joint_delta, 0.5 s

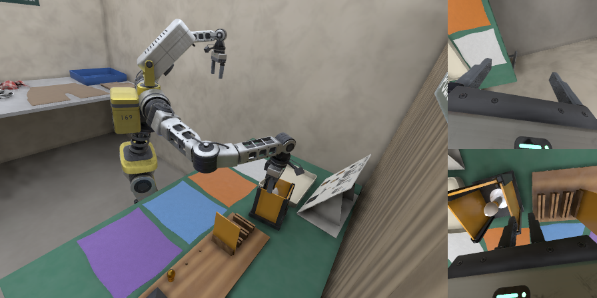R joints 71 75 -63 76 -97 97 53, 426 -532 1037, 0 0 -100, -81 -58 0, 22. L joints 145 26 -125 72 -44 101 -145, 453 191 1312, 0 0 -100, 0 100 0, 110. Torso joints 478. Base. Camera -99 -1059 1596, 41 76 -50, 91 -41 13

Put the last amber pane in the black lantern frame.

R428697487655593428514500
